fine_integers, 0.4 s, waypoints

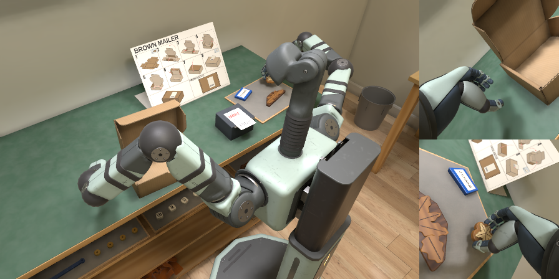R 505 -526 849, 1 0 -100, 90 43 1, 43, tips 13 8 105, 18 62 105, 2 64 105, -11 56 102. L 451 372 911, 12 -26 -96, -93 31 -20, 40, tips 12 -13 104, 17 -66 105, 3 -65 105, -10 -65 103. Base. Camera -259 632 1753, 51 -51 -70, -70 -72 1
50522,-52621,84931,16742,26459,95,4267,1329,768,10458,1785,6202,10520,163,6387,10546,-1090,5560,10178,45140,37225,91120,17534,-25010,4425,3969,1228,-1314,10406,1750,-6553,10523,315,-6534,10510,-1041,-6548,10265,0,0,0

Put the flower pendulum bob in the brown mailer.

48281,-43457,88931,16848,26428,-34,2791,1362,4023,9713,1692,4299,9999,353,5191,10198,-1043,5425,10142,45106,37248,91119,17535,-25013,4438,3942,1269,-1361,10399,1753,-6645,10528,313,-6522,10511,-1046,-6575,10261,9,-11,1
